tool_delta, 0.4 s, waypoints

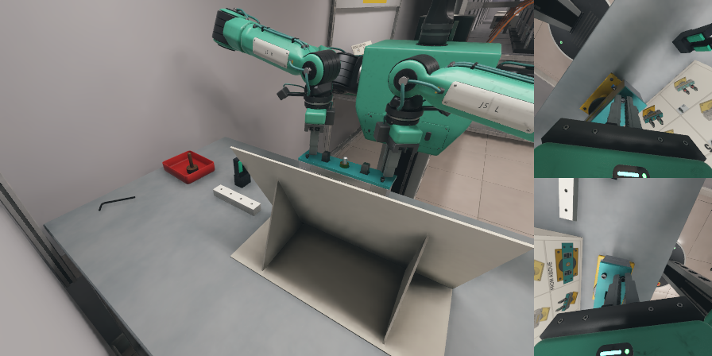R 120 323 630, 0 100 1, 23 -1 97, 9. L 276 321 511, 0 100 0, -8 0 -100, 8. Base. Camera 474, -1 55 83, 100 2 0

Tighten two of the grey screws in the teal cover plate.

R500501497499500523491 L501499499500500524492 B500500500
